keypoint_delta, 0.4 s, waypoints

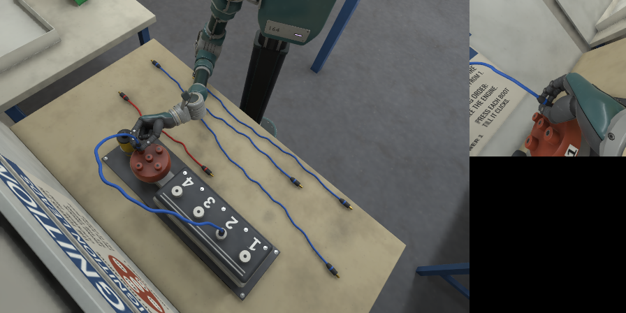R -198 784 385, -29 11 -95, -96 -6 29, 10, tips 20 36 123, 26 61 125, 6 61 126, -10 43 56, -22 41 51. Base. Camera 930, 11 90 42, 99 -12 0

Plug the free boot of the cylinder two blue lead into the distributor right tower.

R500501502490501502509502497t499500500i500499500m500499500r500500500l500500500 B500500500
